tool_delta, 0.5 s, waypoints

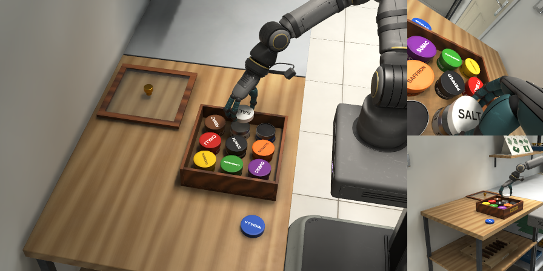R 97 967 1027, 1 100 0, -80 1 -60, 50, tips 13 6 105, 18 69 105, 3 68 105. Base. Camera 1887, 0 72 70, 100 1 0

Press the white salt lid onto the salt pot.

R502506512499500498486t501520498i499486498m500493499 B500500500
